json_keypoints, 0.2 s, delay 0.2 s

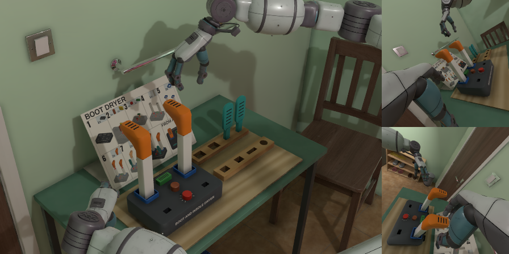R 839 -211 413, 0 -2 -100, 65 76 -1, 51, tips 21 22 153, 30 93 154, 6 94 155. L 867 247 212, 18 -38 -91, -38 82 -42, 119, tips 22 14 152, 30 -130 154, 6 -130 154. Base. Camera 271 1013 1183, 34 -74 -58, -91 -42 0
{"right": {"points": [839.0, -208.5, 533.3, 816.3, -237.9, 413.7, 862.6, -183.6, 412.9], "thumb": [21.0, 21.7, 153.3], "index": [30.2, 93.1, 154.5], "middle": [5.8, 93.8, 154.5]}, "left": {"points": [845.0, 292.9, 321.2, 840.2, 304.4, 183.1, 892.9, 189.9, 241.7], "thumb": [21.6, 13.6, 151.9], "index": [29.9, -129.6, 153.6], "middle": [5.8, -130.2, 154.5]}, "base": [0.0, 0.0, 0.000]}

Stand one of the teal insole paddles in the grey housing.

{"right": {"points": [821.0, -298.3, 510.1, 793.3, -319.1, 389.8, 853.5, -281.0, 390.5], "thumb": [20.9, 21.8, 153.3]}, "left": {"points": [845.3, 292.4, 321.4, 840.5, 304.1, 183.3, 893.2, 189.5, 241.8]}}
